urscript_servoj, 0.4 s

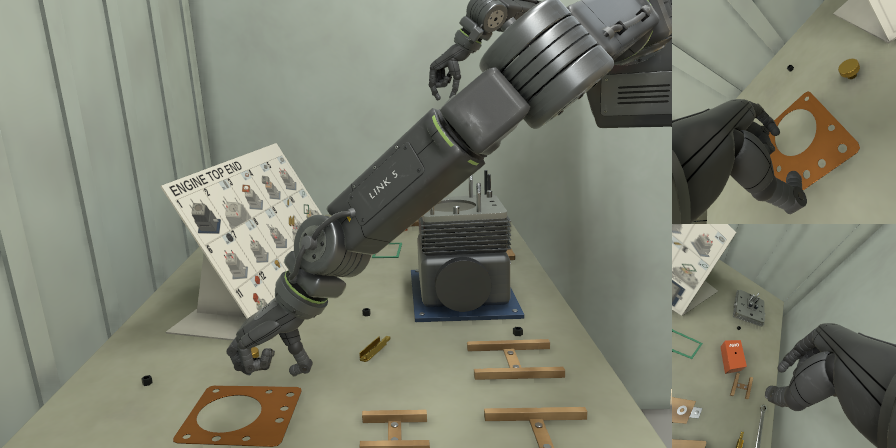R joints 89 77 -78 132 67 -77 57, 453 -267 1072, 0 0 -100, 100 0 0, 11, tips 13 22 105, 13 55 105, 5 37 62, -9 34 55, -18 33 50. L joints 68 80 -109 78 65 -16 40, 462 564 797, 0 0 -100, -96 -28 0, 31, tips 13 -9 91, 13 -69 91, 5 -37 63, -8 -34 56, -17 -33 50. Torso joints 737. Base. Camera 72 1124 1184, 43 -86 -27, -90 -43 -8
servoj([1.5532, 1.3367, -1.3570, 2.3012, 1.1650, -1.3519, 0.9939]) # right
rq_move(220) # right
set_thumb([0.013, 0.022, 0.105]) # right
set_index([0.013, 0.055, 0.105]) # right
set_middle([0.005, 0.037, 0.062]) # right
set_ring([-0.009, 0.034, 0.055]) # right
set_little([-0.018, 0.033, 0.050]) # right
servoj([1.1901, 1.3995, -1.8940, 1.3691, 1.1301, -0.2776, 0.6926]) # left
rq_move(157) # left
set_thumb([0.013, -0.009, 0.091]) # left
set_index([0.013, -0.069, 0.091]) # left
set_middle([0.005, -0.037, 0.063]) # left
set_ring([-0.008, -0.034, 0.056]) # left
set_little([-0.017, -0.033, 0.050]) # left
set_torso([0.737])
set_base([0.000, 0.000, 0.0000])

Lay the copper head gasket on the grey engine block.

rq_move(221) # right
set_middle([0.005, 0.036, 0.062]) # right
set_little([-0.017, 0.033, 0.050]) # right
servoj([1.0485, 1.2886, -1.8781, 1.2274, 1.0272, -0.1623, 0.8353]) # left
set_thumb([0.013, -0.009, 0.090]) # left
set_ring([-0.009, -0.034, 0.056]) # left
set_little([-0.018, -0.033, 0.050]) # left
set_base([0.000, 0.000, -0.0002])
